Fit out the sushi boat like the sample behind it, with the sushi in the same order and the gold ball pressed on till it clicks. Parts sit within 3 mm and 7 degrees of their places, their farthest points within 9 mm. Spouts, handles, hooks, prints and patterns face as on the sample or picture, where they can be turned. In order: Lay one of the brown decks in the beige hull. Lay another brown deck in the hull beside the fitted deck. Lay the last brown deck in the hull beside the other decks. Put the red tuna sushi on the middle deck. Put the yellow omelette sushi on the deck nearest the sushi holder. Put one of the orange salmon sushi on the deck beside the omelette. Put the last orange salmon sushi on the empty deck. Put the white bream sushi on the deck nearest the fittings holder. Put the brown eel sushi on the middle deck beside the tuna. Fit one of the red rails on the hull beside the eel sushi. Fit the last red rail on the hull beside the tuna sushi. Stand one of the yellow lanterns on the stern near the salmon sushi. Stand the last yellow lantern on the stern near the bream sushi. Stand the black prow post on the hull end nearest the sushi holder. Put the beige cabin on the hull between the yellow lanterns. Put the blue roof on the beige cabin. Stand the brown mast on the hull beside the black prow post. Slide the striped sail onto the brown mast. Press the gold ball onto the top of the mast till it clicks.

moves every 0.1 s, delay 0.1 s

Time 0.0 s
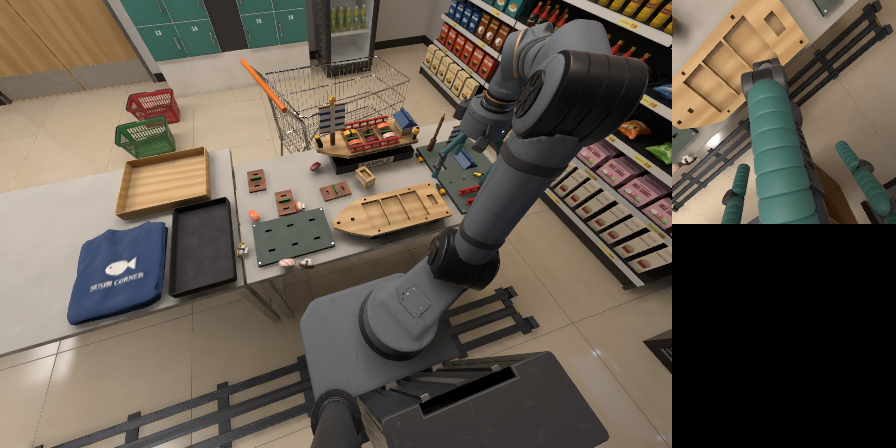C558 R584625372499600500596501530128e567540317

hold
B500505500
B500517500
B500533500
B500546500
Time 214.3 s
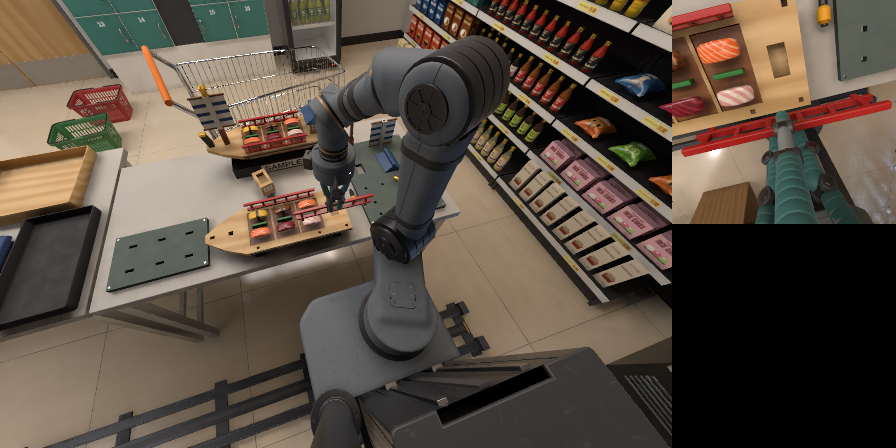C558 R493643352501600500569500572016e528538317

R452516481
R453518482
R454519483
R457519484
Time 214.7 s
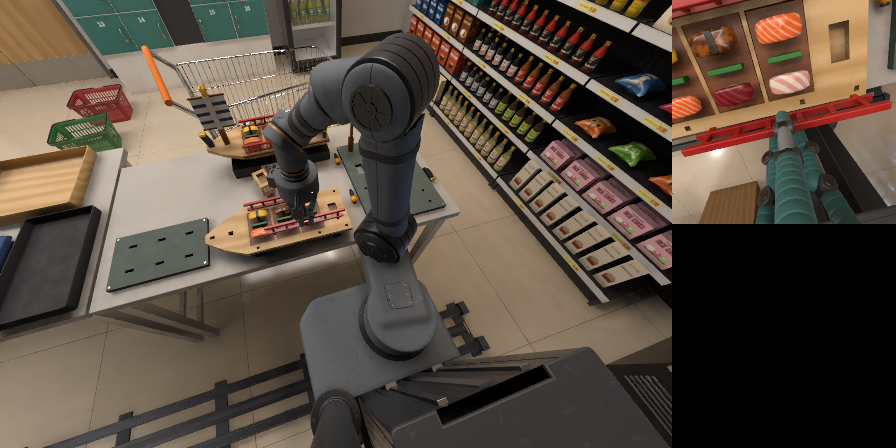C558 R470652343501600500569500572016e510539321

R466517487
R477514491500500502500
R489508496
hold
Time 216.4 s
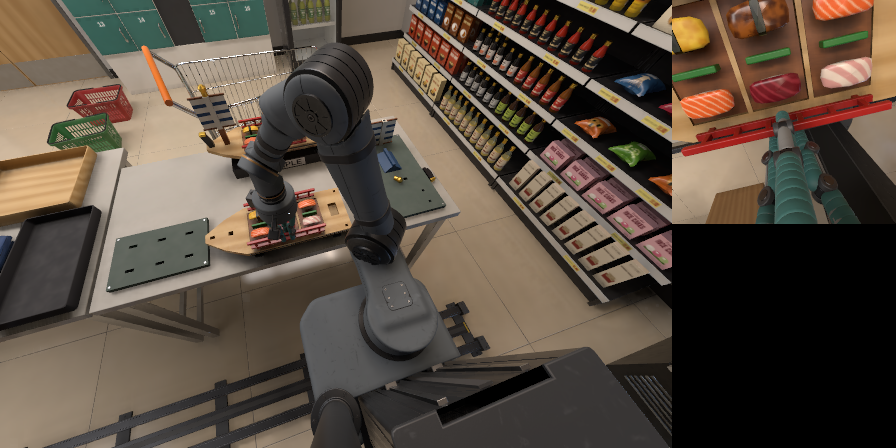C558 R462661339500600500569500572016e497542323

R500506500
R500506500
R500505500
hold
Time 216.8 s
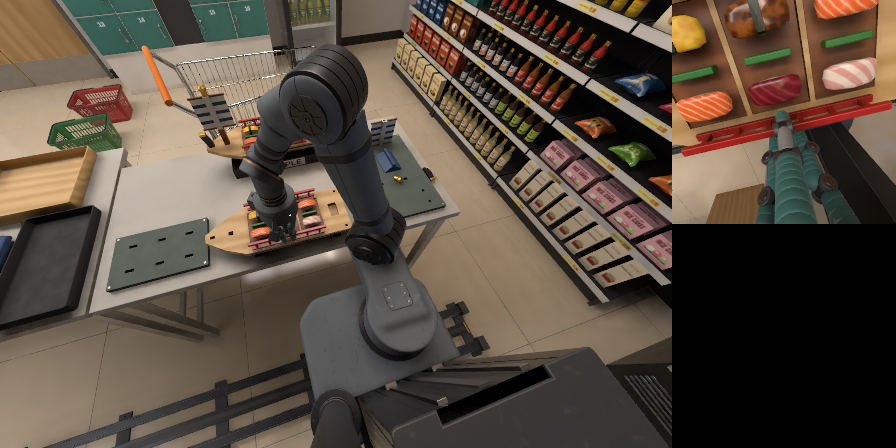C558 R462662339500600500569500572016e495543324

R500500500
hold
hold
hold
hold
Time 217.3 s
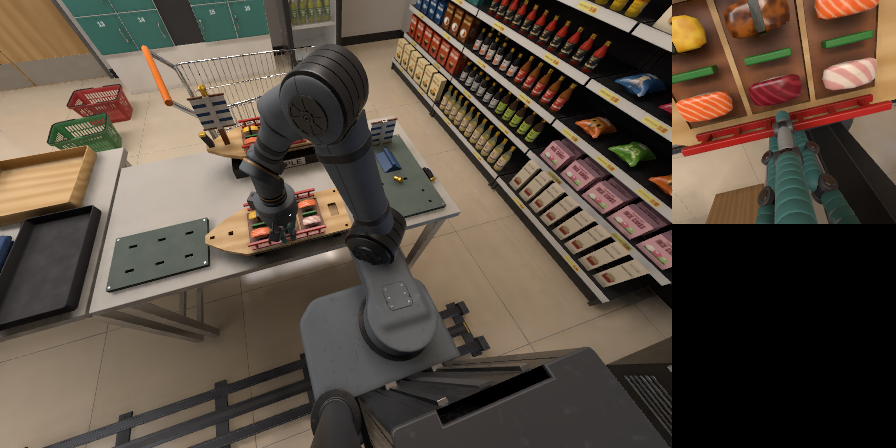C558 R462662339500600500569500572016e496543324

hold
R500500500500500500510
R500500500500500500509
hold
hold
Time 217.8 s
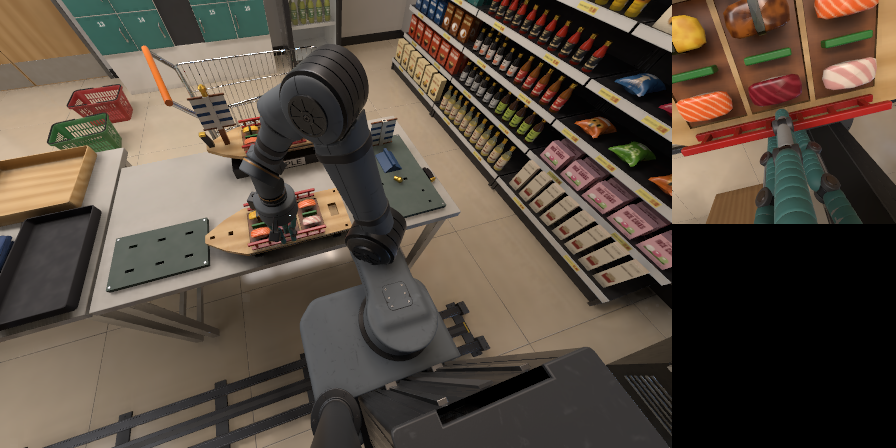C558 R462662339500600500569500572025e496543324

R500495500
R500485500
R500477501
R500474501
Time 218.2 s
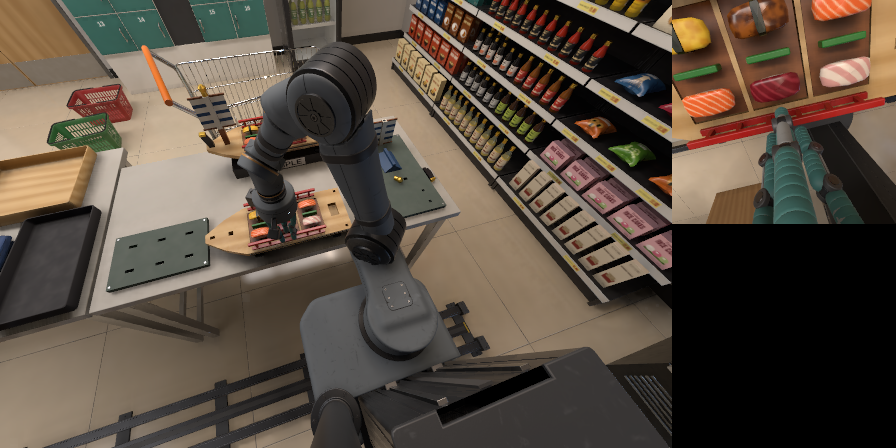C558 R463656339500600500569500572025e500541322

R499474500
R500476500
R500483500
R500493500
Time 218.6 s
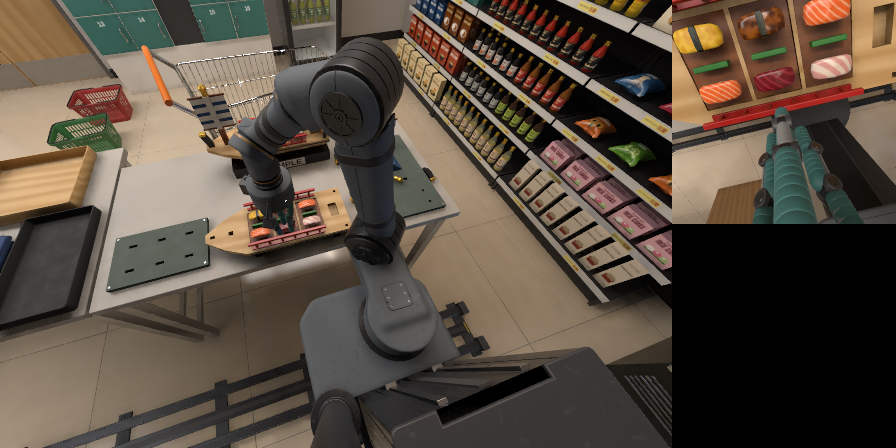C558 R462646339500600500569500572025e506539319

hold
hold
hold
hold
B500494500
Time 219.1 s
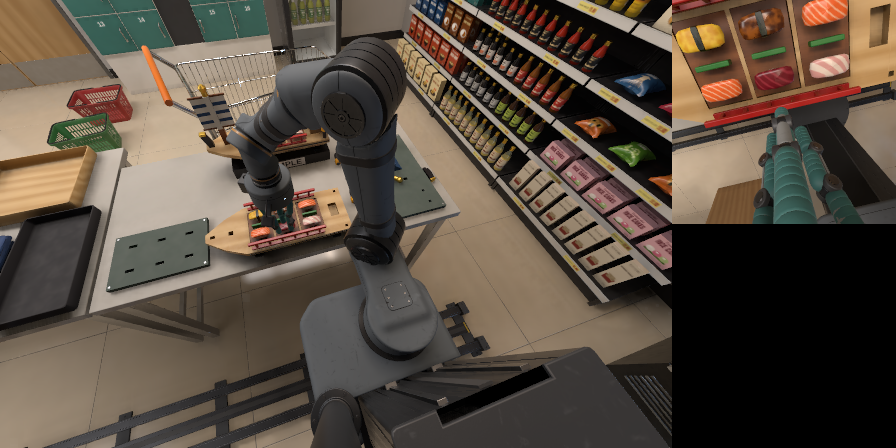C558 R462646339500600500569500572025e506539319

B500484500
B499472500
B499462500
B500453500
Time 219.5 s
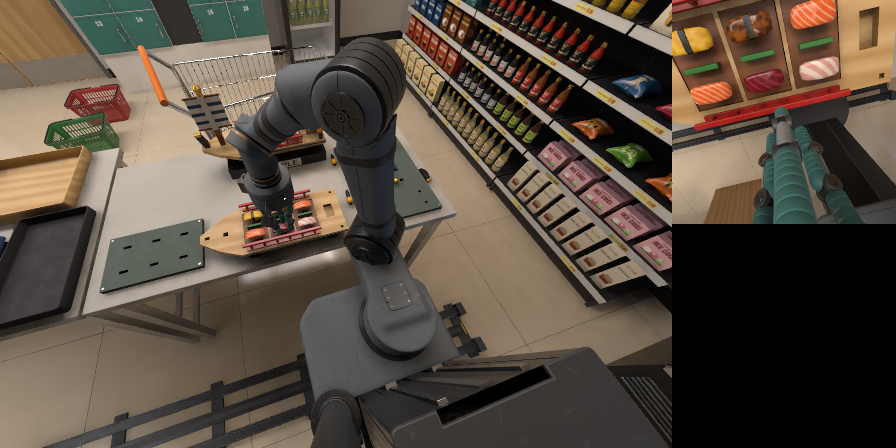C558 R462646339500600500569500572025e506539319

B500446500
B500440500
B499436500
B499435500
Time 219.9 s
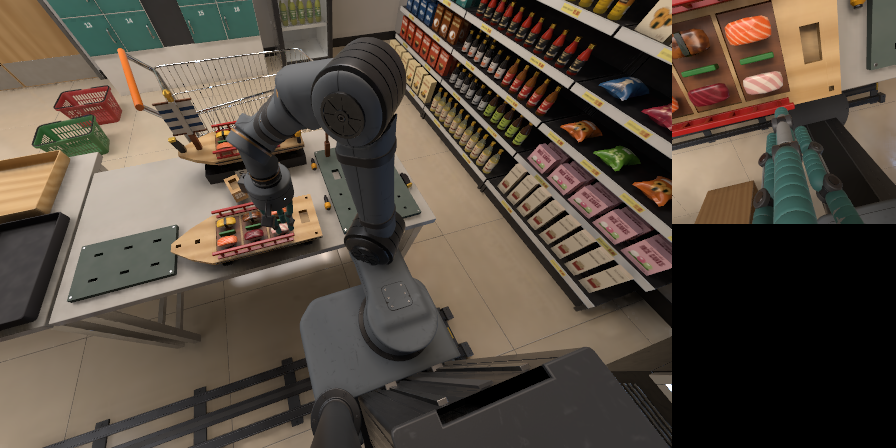C558 R462646339500600500569500572025e506539318

B500436500
B500438500
B499442500
B499449500
